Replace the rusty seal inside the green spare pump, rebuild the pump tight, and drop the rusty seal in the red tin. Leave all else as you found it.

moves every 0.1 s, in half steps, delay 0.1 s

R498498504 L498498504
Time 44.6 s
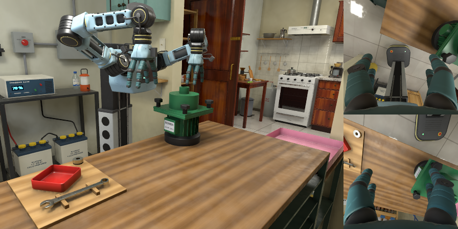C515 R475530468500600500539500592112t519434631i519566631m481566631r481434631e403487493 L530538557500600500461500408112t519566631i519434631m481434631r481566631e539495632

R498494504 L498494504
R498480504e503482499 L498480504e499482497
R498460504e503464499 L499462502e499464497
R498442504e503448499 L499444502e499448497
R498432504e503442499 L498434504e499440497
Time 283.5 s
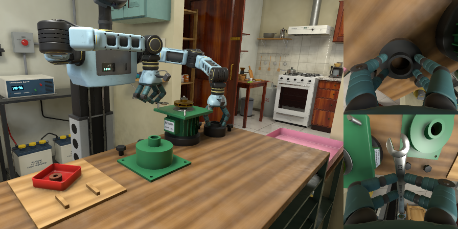C515 R480553469500600500434500425008t519488608i519512608m481512607r481489608e410496436 L552581520500600500401500490054t518535631i519465631m481465631r481535631e531511592

R436542344498582501500e408514478
R436540344498582501500
R437540346498582501500
R437540346498582501500
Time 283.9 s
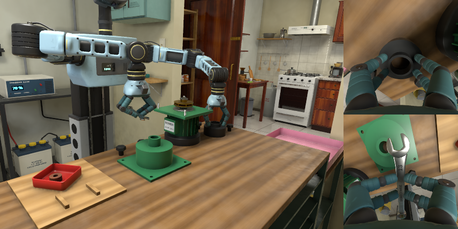C515 R471560445500600500408501461008t519488608i519512608m481512607r481489608e395498432 L552581520500600500401500490054t518535631i519465631m481465631r481535631e531511592

R437540346498582501500
R436540344498582501500
R437540346497582500500
R437540346497582500500
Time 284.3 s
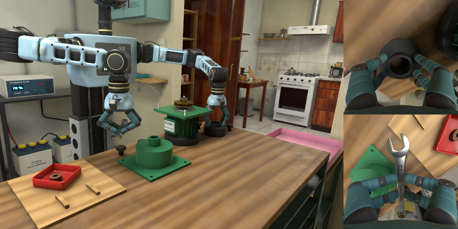C515 R461566421500600501400500504008t519488608i519512608m481512607r481489608e385502431 L552581520500600500401500490054t518535631i519465631m481465631r481535631e531512592

R437540346497582500500
R439542347497582500500t500511492m500484487
R442544355497578500500
R450548377497566500500
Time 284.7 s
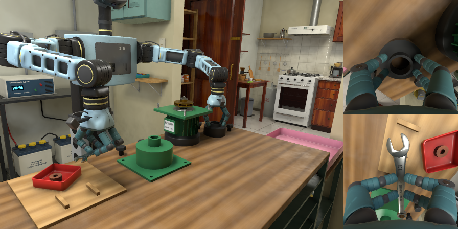C515 R452573396500600501412500547008t519488608i519512608m481512607r481489608e384505431 L552581520500600500401500490054t518535631i519465631m481465631r481535631e531511592

R466552416497544500500
R481548456497524500500
R493534485
R497516497497504500500
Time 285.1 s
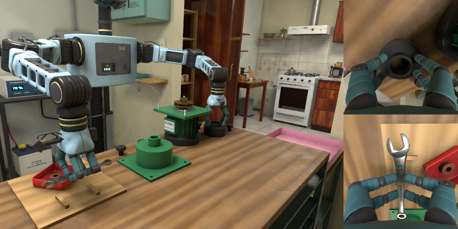C515 R445581380500600501429500570008t519488608i519512608m481512607r481489608e389509431 L552581519500600500401500490054t518535631i519465631m481465631r481535631e531511592

hold
hold
hold
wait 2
R502498506 L501500504
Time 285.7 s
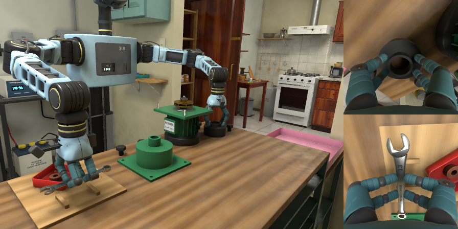C515 R445583380500600500430500571008t519488608i519512608m481512607r481489608e390510431 L552581520500600500401500490054t518535631i519465631m481465631r481535631e531511592

hold
R502498506
hold
hold
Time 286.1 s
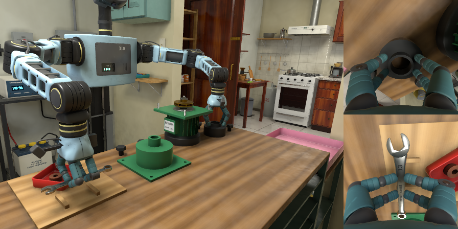C515 R445583380500600500430500571008t519488608i519512608m481512607r481489608e390510431 L553581520500600500401500490054t518535631i519465631m481465631r481535631e531512592

R500496503
hold
Lt500499500i500501500m500501500r500499500
Lt500495500i500505500m500505500r500495500
hold
Lt500495500i500505500m500505500r500495500
Lt500495500i500505500m500505500r500495500
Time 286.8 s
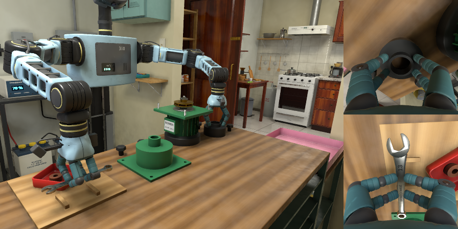C515 R446583380500600500430500571008t519488608i519512608m481512607r481489608e390510431 L553581520500600500401500490047t518532631i519468631m481468631r481532631e531512592

Lt500495500i500505500m500505500r500495500
Lt500495500i500506500m500505500r500495500
Lt500501500i500502500m500501500r500495500
Lt500499500i500503500m500502500r500498500
Lt500492498i500512497m500512497r500489497
Lt500485496i500521493m500521494r500481494
L500484503t500487497i500519494m500518495r500483495
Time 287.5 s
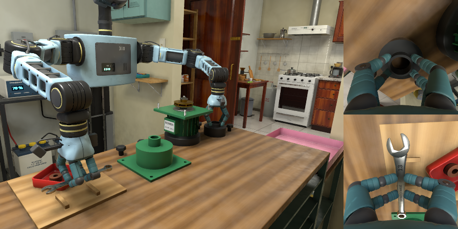C515 R446583380500600500430500571008t519488608i519512608m481512607r481489608e390510431 L553581520500600500401500490037t519527631i519473631m481473631r481526631e531512592

L498462501
L496420501t500489497i500517495
Rm500484488r500515487 L493380498
L486346496t500488496i500518494m500518494r500482494
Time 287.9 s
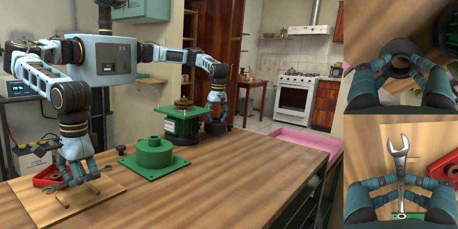C515 R446583380500600500430500571008t519488608i519512608m481512607r481489608e390510431 L552575520500600500401500490036t519526631i519474631m481474631r481525631e531510593

L477328491t500486496i500521493m500521493r500480493
L460324481t500485496i500523492m500523492r500478492
L443328470t499484496i500525491m500524492r500477492e496432464
L417348455
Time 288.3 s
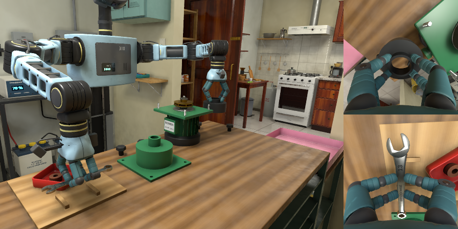C515 R446583380500600500430500571008t519488608i519512608m481512608r481489608e390510431 L549549518500600499401500490035t519526630i519474631m481474631r481525631e531502593

L389378440m500524491
L364412426
L351440417
L359476423
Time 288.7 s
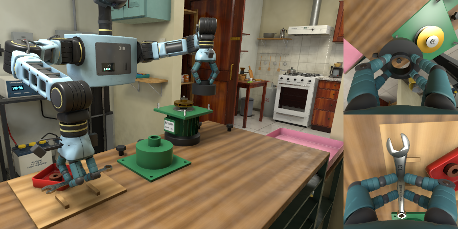C515 R446583380500600500430500571008t519488608i519512608m481512608r481489608e390510431 L532531508501600500401501490035t519526631i519474631m481474631r481525631e530493585

L383512437
L418540459
L455554481
L480548496
